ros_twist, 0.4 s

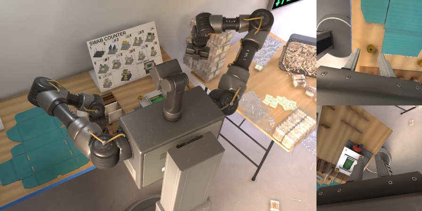R 410 -371 312, 0 0 -100, -71 -71 0, 29. L 351 184 54, 0 0 -100, 99 -11 0, 46. Base. Camera -602 486 1557, 54 -35 -77, -49 -87 5

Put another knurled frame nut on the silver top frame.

right_twist: {linear: {x: 0.000, y: 0.000, z: 0.000}, angular: {x: 0.00, y: 0.00, z: 0.00}}
right_gripper: {position: 0.029}
left_twist: {linear: {x: -0.001, y: -0.003, z: -0.004}, angular: {x: 0.00, y: 0.00, z: -0.01}}
left_gripper: {position: 0.046}
cmd_vel: {linear: {x: 0.000, y: 0.000}, angular: {z: 0.000}}
